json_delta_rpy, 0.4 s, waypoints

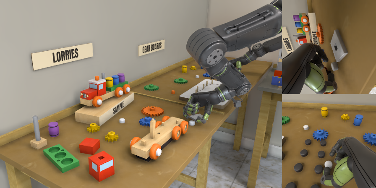R 546 -289 816, -4 57 -82, 100 7 0, 18, tips 17 24 106, 17 70 108, 6 44 74, -10 41 65, -21 39 59. L 270 400 819, -5 76 -64, -100 -7 0, 18, tips 17 -24 107, 17 -70 108, 6 -44 74, -10 -40 66, -21 -39 60. Base. Camera -297 1123 1244, 72 -61 -34, -64 -77 1

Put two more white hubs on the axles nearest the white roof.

{"right": {"position": {"x": -0.3, "y": 0.4, "z": -13.5}, "rotation": {"roll": 0.1, "pitch": 0.2, "yaw": -0.3}, "thumb": {"thumb_x": 0.1, "thumb_y": -0.2, "thumb_z": 0.0}, "index": {"index_x": 0.0, "index_y": 0.1, "index_z": 0.0}, "middle": {"middle_x": 0.0, "middle_y": 0.0, "middle_z": 0.1}, "ring": {"ring_x": -0.1, "ring_y": 0.1, "ring_z": -0.7}, "little": {"little_x": 0.2, "little_y": -0.6, "little_z": 0.3}}, "left": {"position": {"x": 0.1, "y": -0.5, "z": -12.7}, "rotation": {"roll": 0.0, "pitch": -0.2, "yaw": 0.1}, "middle": {"middle_x": 0.0, "middle_y": 0.0, "middle_z": 0.1}, "ring": {"ring_x": 0.0, "ring_y": 0.0, "ring_z": 0.1}, "little": {"little_x": 0.2, "little_y": 0.0, "little_z": 0.2}}, "base": {"forward": 0.0, "left": 0.1, "turn_left": 0.0}}
